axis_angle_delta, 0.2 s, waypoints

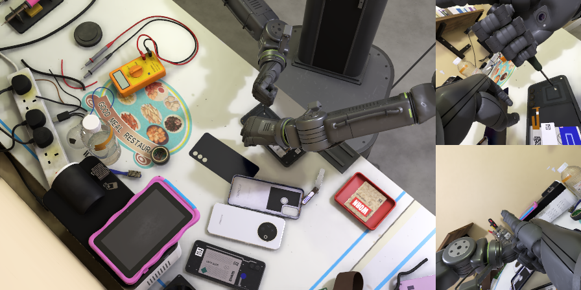R 431 -47 139, 64 76 8, 75 -64 15, 0, tips 59 78 67, 19 36 49, 5 34 43, -10 33 39, -23 30 41. L 478 -92 38, 0 -21 -98, 0 98 -21, 7, tips 13 -26 104, 13 -54 105, 5 -37 62, -8 -33 55, -18 -33 50. Base. Camera 1045 67 1380, -36 -16 -92, -34 94 -3

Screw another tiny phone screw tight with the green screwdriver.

right position: -0.4 0.0 -0.6; thumb: -0.5 0.3 0.0; index: -0.1 0.1 -0.2; middle: 0.0 0.2 0.1; ring: 0.0 0.2 0.0; little: 0.0 0.1 -0.1
left position: 0.0 0.0 0.0; gripper: 0.7; thumb: 0.0 0.0 0.0; index: 0.1 0.0 0.0; middle: 0.0 0.0 0.0; ring: 0.0 0.0 0.0; little: 0.0 0.0 0.0
base: 0.0 0.0 0.0
